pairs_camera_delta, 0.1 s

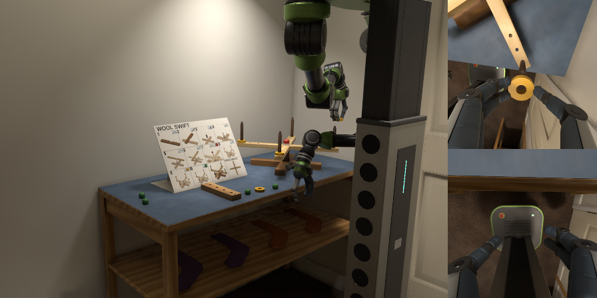R 324 196 1720, 6 97 25, 69 -22 69, 69, tips 0 -44 146, 12 43 147, -12 43 146. L 560 -155 2026, 0 98 20, 72 -14 68, 34, tips 0 26 145, 12 -26 147, -12 -26 147. Base. Camera 1351, 0 -98 -21

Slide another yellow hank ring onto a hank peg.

R: position x=+0 y=+0 z=+0 grip=+1 thumb thumb_x=+0 thumb_y=+0 thumb_z=+0 index index_x=+0 index_y=+0 index_z=+0 middle middle_x=+0 middle_y=+0 middle_z=+0 | L: position x=+4 y=+4 z=+1 rotation rx=+0.4 ry=-0.1 rz=+0.0 grip=-15 thumb thumb_x=+0 thumb_y=-8 thumb_z=-2 index index_x=+0 index_y=+9 index_z=-2 middle middle_x=+0 middle_y=+7 middle_z=-2 | base forward=+0 left=+0 turn_left=+0.0
